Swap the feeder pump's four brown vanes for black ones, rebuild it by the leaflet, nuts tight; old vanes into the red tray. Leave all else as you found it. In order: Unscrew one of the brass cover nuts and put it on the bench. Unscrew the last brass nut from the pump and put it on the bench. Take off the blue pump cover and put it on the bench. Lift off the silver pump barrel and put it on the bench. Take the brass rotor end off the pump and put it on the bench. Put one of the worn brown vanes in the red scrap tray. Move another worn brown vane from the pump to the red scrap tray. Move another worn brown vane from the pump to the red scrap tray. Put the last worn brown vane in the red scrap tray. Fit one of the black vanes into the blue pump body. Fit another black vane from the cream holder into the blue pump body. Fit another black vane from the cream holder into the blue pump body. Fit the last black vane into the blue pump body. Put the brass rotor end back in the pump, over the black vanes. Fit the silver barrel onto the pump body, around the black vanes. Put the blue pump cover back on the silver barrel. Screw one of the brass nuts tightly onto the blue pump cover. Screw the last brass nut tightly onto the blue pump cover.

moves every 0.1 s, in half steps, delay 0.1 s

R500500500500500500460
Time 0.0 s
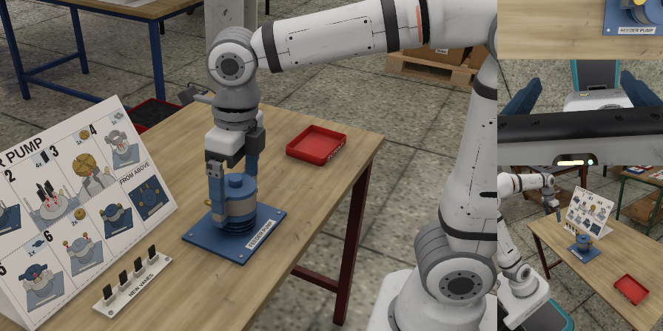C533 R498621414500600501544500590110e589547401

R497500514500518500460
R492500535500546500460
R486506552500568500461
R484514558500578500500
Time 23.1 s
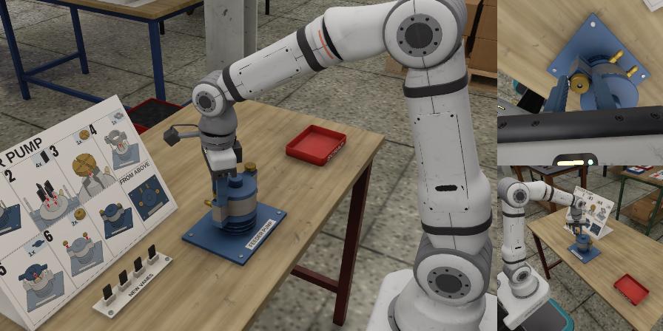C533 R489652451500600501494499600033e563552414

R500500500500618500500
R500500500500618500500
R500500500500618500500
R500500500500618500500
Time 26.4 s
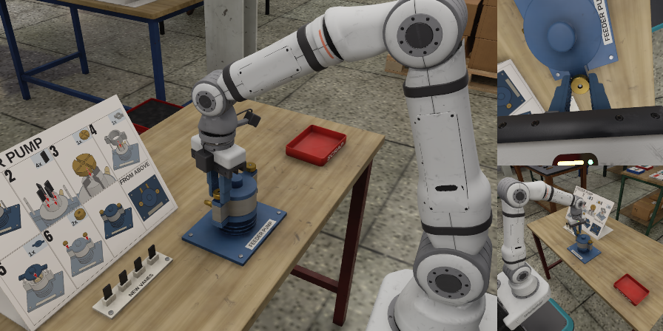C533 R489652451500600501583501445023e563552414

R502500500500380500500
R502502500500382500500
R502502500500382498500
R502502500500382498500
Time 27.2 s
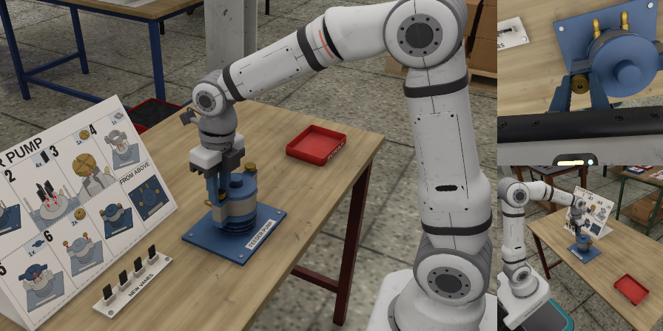C533 R489652451500600501546499589023e563552414

R504502501500380498500
R504502501500382498500
R504502501500382498500
R504502501500382498500
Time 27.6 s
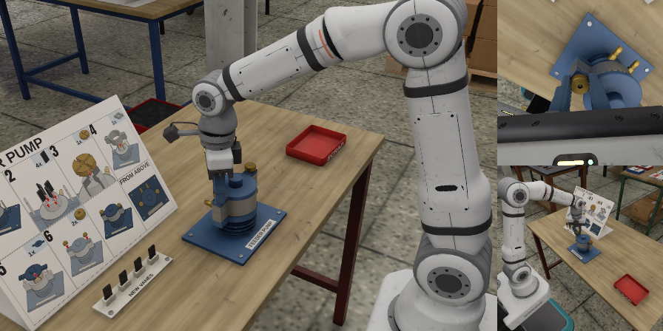C533 R489652451500600501465499594023e563552414

R504502501500382498500
R504502501500382500500
R504502501500382500500
R501502502500382498500
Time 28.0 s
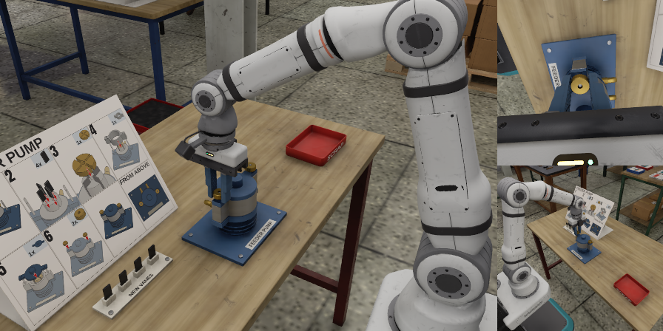C533 R489651451499600500407499537023e563552414

R501502502500380498500
R501502502500380500500
R501502502500382500500
R501502502500390500510
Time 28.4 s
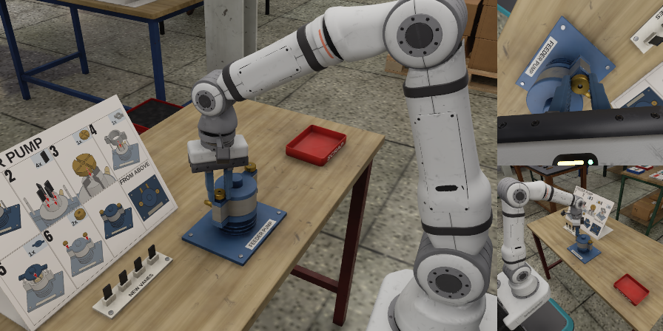C533 R489651451500600500411500455023e563552414

R501502502500428500500
R501502502500470500500
hold
hold
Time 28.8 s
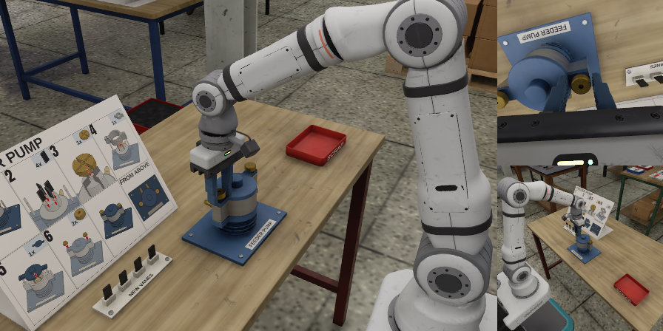C533 R489652452500600500437500422033e563552414

hold
R500498498500516500500
R500496498502538500500
R500496500502568500500
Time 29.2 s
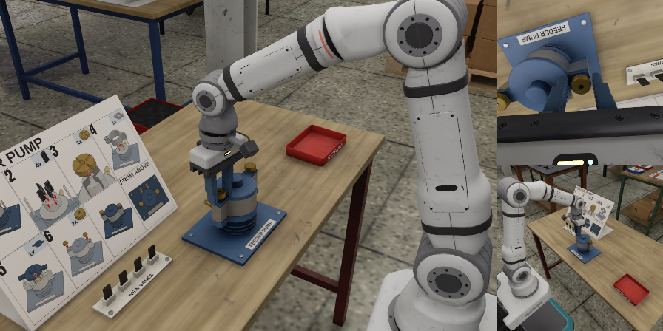C533 R489651451500600501428500430033e563552414

R500498500500592500500
R500500500500604500500
R500500500500606500500
R500500500500606500500
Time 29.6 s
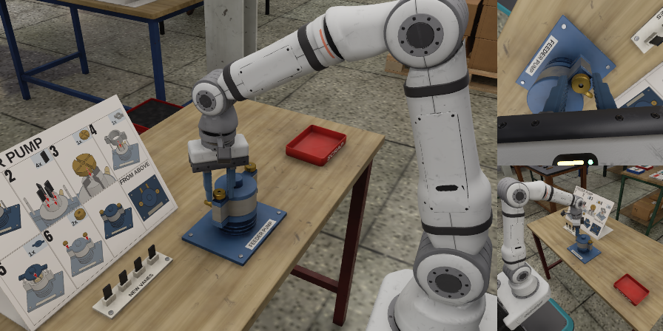C533 R489651451500600501400500492033e563552414

R500500500500608500500
R500500500500608500500
R500500500500608500500
R500500500500606500500
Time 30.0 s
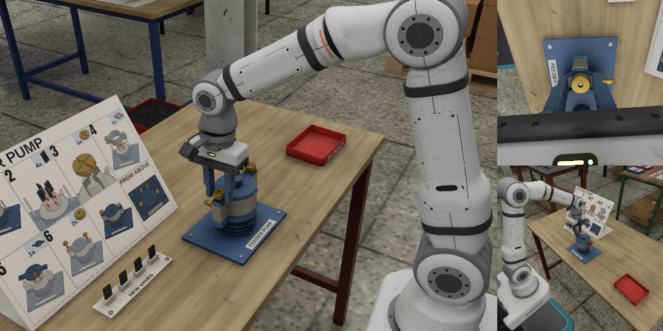C533 R489651451500600501423499563033e563552414

R500500500500606500500
R500500500500608500500
R500500500500608500500
R500500500500608500500
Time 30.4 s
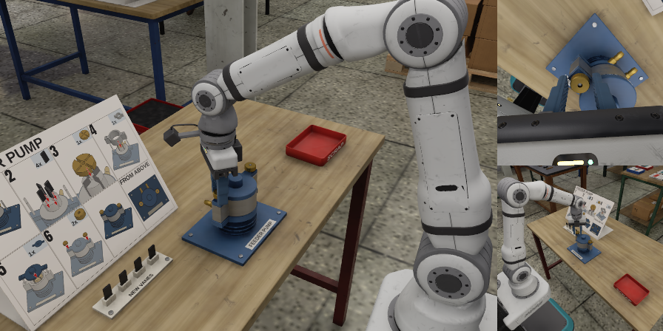C533 R489651451500600501488499599033e563552414

R500498500500606500500
R500498500500606500500
R500500500500600500500
R500500500500566500500
